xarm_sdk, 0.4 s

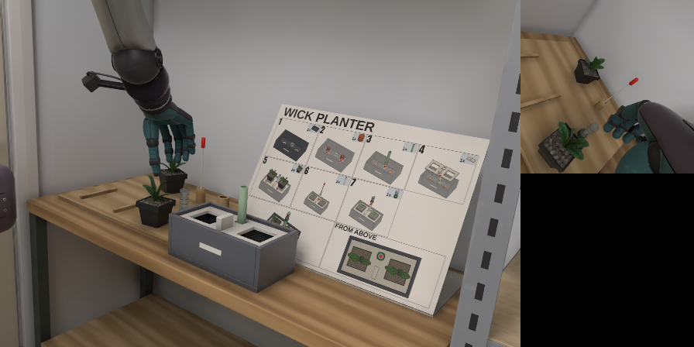R 532 -56 150, 8 -8 -99, 98 21 7, 69, tips 15 5 124, 22 89 126, 4 88 126, -13 89 122, -27 91 109. Base. Camera -313 -588 410, 90 35 -26, 38 -92 7
arm.set_servo_cartesian([532.0, -56.0, 150.4, 176.2, 5.4, 101.7])
arm.set_gripper_position(608)
arm.move_thumb(15.3, 4.7, 124.2)
arm.move_index(21.5, 88.5, 125.8)
arm.move_middle(3.8, 88.4, 125.6)
arm.move_ring(-12.7, 89.2, 121.9)
arm.move_little(-27.4, 90.6, 108.7)
base.move(0.0, 0.0, 0.0)

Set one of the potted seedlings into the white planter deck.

arm.set_servo_cartesian([552.6, -13.0, 138.4, 179.6, 0.6, 85.9])
arm.set_gripper_position(606)
arm.move_thumb(15.4, 4.8, 124.2)
arm.move_index(21.5, 88.7, 125.8)
arm.move_middle(3.7, 88.5, 125.7)
arm.move_ring(-12.7, 89.4, 121.9)
arm.move_little(-27.6, 91.3, 108.8)
base.move(-0.1, -0.1, 0.0)
